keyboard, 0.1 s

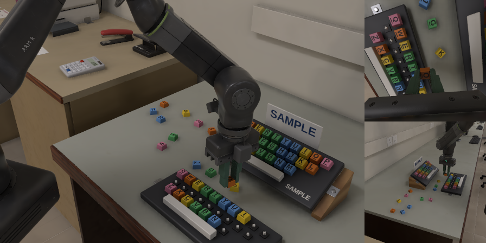R 108 580 687, -1 100 0, 85 0 52, 20. Base. Camera 654, 0 53 85, 100 0 0

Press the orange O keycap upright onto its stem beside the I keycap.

> d11 f1 s22 q3 x20
